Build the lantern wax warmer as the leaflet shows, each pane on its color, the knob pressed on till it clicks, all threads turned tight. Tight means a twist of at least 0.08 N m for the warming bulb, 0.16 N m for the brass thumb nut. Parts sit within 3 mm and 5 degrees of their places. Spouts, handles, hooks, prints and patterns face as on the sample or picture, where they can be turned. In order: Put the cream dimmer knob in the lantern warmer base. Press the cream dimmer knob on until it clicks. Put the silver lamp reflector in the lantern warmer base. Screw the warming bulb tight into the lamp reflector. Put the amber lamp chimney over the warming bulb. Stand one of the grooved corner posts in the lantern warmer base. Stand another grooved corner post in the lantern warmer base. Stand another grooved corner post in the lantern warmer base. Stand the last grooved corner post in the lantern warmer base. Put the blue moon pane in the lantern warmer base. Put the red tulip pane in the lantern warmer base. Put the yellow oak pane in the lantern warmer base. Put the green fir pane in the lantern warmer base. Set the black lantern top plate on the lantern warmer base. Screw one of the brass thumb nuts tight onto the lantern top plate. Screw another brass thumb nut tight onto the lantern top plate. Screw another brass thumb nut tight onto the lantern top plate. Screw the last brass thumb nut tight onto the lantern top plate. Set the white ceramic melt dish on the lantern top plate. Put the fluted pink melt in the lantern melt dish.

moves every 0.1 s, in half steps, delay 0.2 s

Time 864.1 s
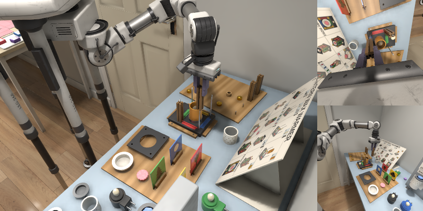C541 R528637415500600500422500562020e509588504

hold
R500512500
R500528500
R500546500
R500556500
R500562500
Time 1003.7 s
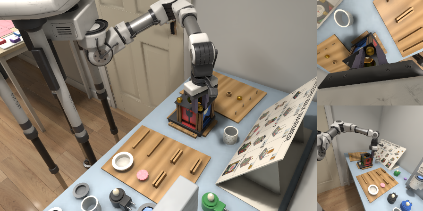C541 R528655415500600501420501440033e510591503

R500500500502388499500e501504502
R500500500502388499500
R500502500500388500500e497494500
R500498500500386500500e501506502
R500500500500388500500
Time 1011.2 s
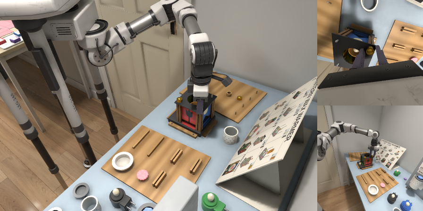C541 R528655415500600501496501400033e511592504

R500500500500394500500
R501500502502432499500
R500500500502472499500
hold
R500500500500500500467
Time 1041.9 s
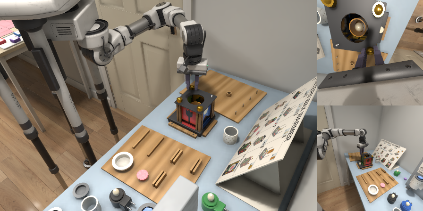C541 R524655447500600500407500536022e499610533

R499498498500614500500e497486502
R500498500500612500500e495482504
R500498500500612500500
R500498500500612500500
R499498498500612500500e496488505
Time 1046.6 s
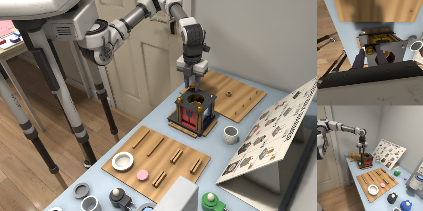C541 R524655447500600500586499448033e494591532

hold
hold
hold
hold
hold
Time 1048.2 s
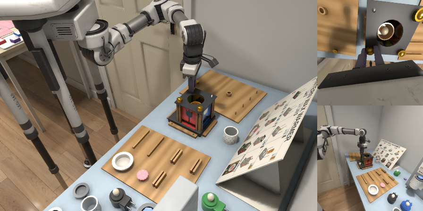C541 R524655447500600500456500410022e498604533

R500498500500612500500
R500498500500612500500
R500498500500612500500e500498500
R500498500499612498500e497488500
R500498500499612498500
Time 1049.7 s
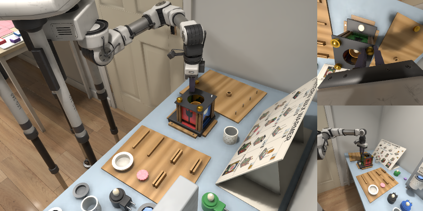C541 R524655447500600500528500596022e499609533

R500498500502570499500
hold
hold
hold
hold
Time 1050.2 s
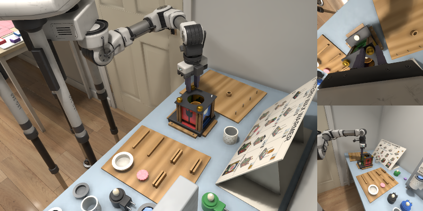C541 R524655447500600500583500556030e500613532

R500500500498456501500
R500500500498412501500
R500500500500390500500
R498500501500388500500
R500500500500388500500
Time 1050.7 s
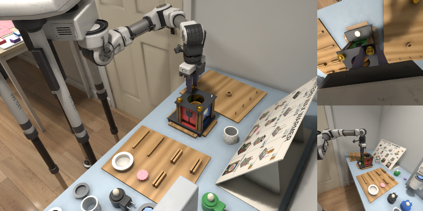C541 R524655447500600500556500583033e500612533

R500500500500388500500
R500500500500388500500
R498500501498388501500
R500500500498388501500
R500500500500386500500
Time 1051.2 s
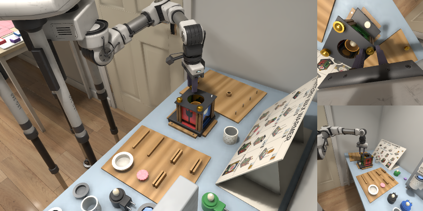C541 R524655447501600500462500592033e498605533

R500500500500386500500
R500500500500388500500
R500500500498388501500
R500500500498388501500
R500500500500388500500
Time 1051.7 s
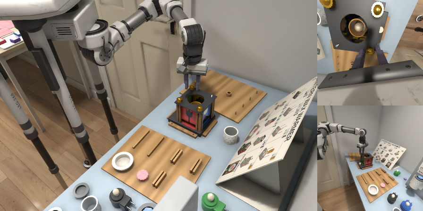C541 R524655447501600500402500518033e496597533

R500500500500388500500e499494498
R500498500500388500500
R500500500500388500500e501506502
R500500500500388500500e501504502
R499500498500388500500
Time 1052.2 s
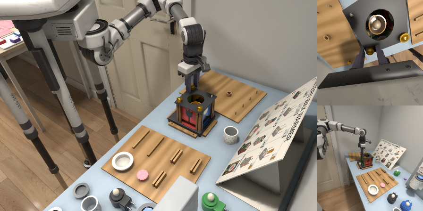C541 R524655447500600500431500428033e494591532

R500500500500388500500e501504502
R500500500500388500500e501506502
R500500500498388501500e498500501
R501500502500386500500e500500500
R500500500500388500500
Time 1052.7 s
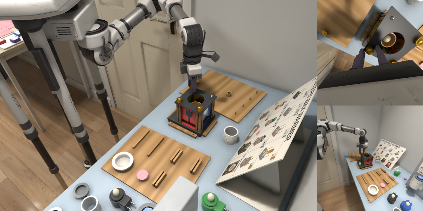C541 R524655447501600500522500402033e494592532

R500500500500396500500e499496498
R500500500500432500500
R500500500500472500500
hold
R500500500500500500467
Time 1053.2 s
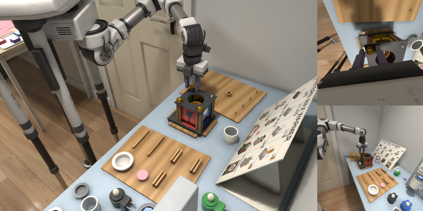C541 R524655447501600500585499448033e494591532

hold
hold
hold
hold
hold
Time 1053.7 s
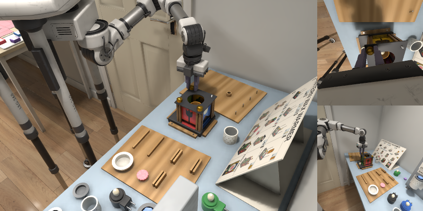C541 R524655447501600500586499448022e494590532

R500500500500544500500e507522502
R500500500500588500500
R500500500500610500500
R500500500500612500500
R500500500500612500500
R500498500500612500500
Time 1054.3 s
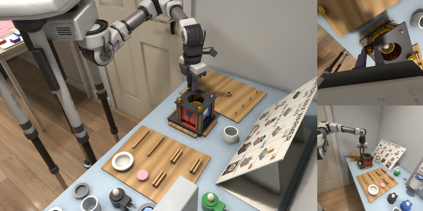C541 R524655447501600500543499410022e495596533

R500498500500612500500
R500498500500612500500
R500498500502614499500
R500498500502614499500e510534497
R500498500499612498500
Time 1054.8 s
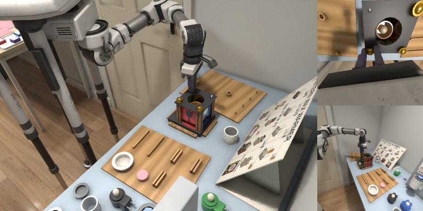C541 R524655447500600500448500415022e498603533

R500498500500612500500
R500498500500612500500
R500498500500612500500e498494501
R500498500500612500500e497486502
R500498500500612500500
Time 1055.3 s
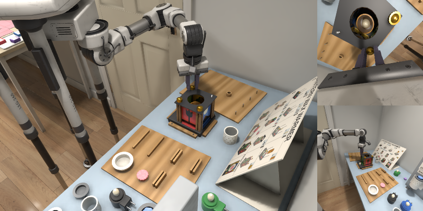C541 R524655447500600500400500497022e499611533

R500498500500612500500
R500498500500612500500e498494501
R500498500500614500500e497484500
R500498500500614500500
R500498500499612498500
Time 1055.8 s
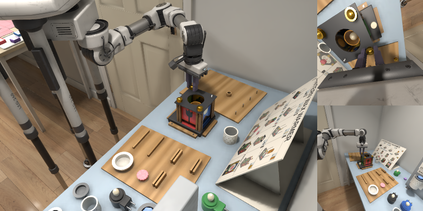C541 R524655447500600500442500582022e499610533

R500498500499612498500e498498501
R500498500500612500500e497484502
R500498500500612500500
R500498500500612500500
R500498500500606500511
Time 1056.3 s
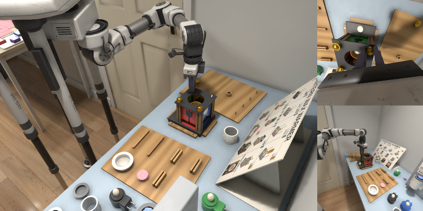C541 R524655447500600500537500593022e499609533

R500498500499570498500
hold
R500498500500504500500
hold
hold
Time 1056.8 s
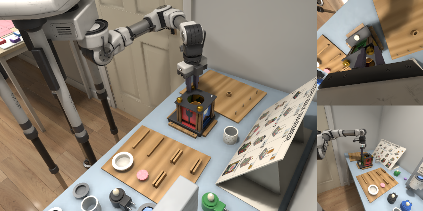C541 R524655447501600499583500555031e500613533

hold
hold
R500500500500454500500
R500500500500408500500
R500500500500384500500
R500500500500382500500
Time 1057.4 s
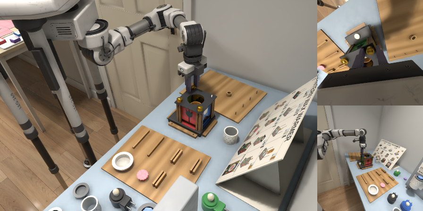C541 R524655447500600500570500571033e500612533

R500500500500382500500
R500500500500382500500
R500500500498382501500
R500500500498382501500
R498500501500382500500
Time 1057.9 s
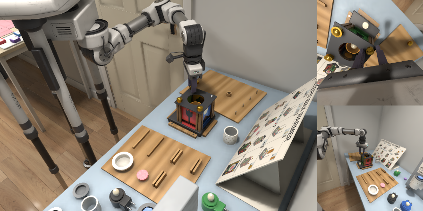C541 R524655447501600500475500597033e498605533

R500498500500384500500
R500498500500384500500
R500500500498382501500
R500500500500382500500
R500500500500382500500e490470497
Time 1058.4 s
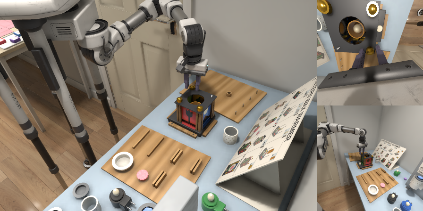C541 R524655447501600500404500528033e496597533

R500500500500382500500e499496498
R500500500498382501500
R500500500498382501500e500502500
R500500500500382500500e500502500
R500500500500384500500
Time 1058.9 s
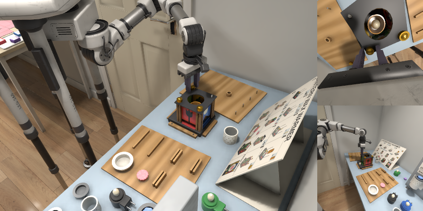C541 R524655447500600500428500431033e494592532

R500500500500384500500e500500500
R500500500500382500500e500500500
R499500498500382500500e504510499
R500500500500382500500e502504499
R500500500500382500500
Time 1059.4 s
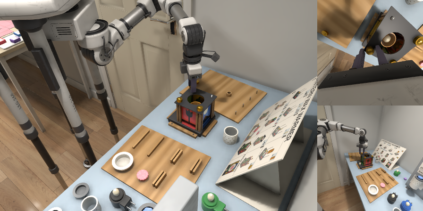C541 R524655447501600499522499403033e494591532

R501500502500382500500e500500500
R500500500501390502500e503504500
R500500500498428501500
R500500500500470500500
hold
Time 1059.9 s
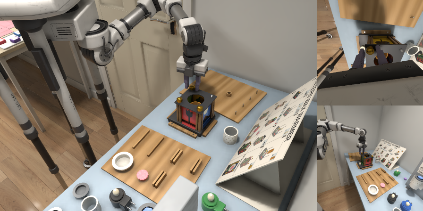C541 R524655447500600500594500465033e494592532

R500500500500500500467
hold
R500500500
hold
hold
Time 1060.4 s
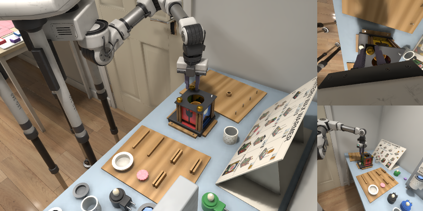C541 R524655447501600500596499471023e494591532

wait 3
R500500500500546500500
R500500500500590500500
R499500498500610500500
R499500498500610500500
R499500498500612500500e511536502
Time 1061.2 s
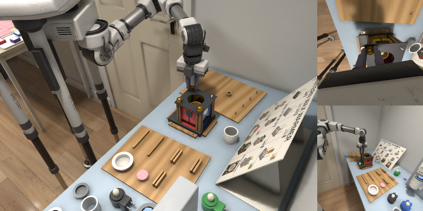C541 R524655447500600499583499444022e495593533

R500500500500614500500
R500500500500614500500
R500500500500612500500
R500500500500612500500
R500500500499612498500e507534500
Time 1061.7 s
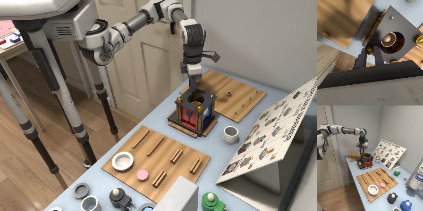C541 R524655447500600500499500400022e497602533

R500500500499612498500
R500500500499612498500
R500498500502612499500
R500498500502612499500e500494500
R500498500500612500500e499488498
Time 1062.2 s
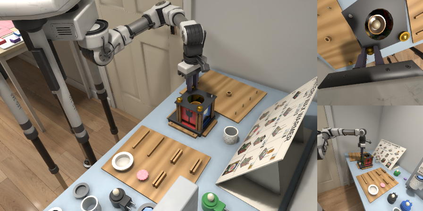C541 R524655447500600499416500446022e499609533

R500498500500612500500
R500498500500614500500
R500498500500614500500e500500500
R500498500500612500500e497486502
R500498500500612500500
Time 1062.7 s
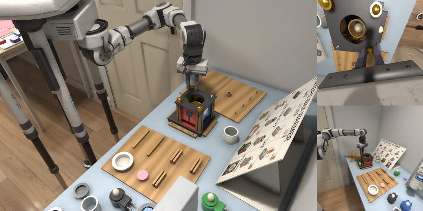C541 R524655447500600500409500541022e499611533

R500498500499612498500
R500498500499612498500e498500501
R500498500500612500500e497486502
R500498500500614500500
R500498500500616500500
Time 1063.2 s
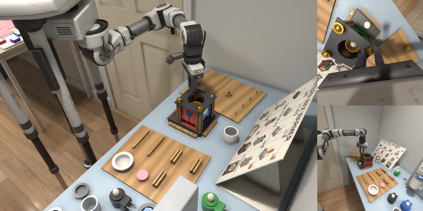C541 R524655447500600500483500599022e499611533

R500500500500608500500
R500500500500570500500
R500500500500530500500
hold
hold
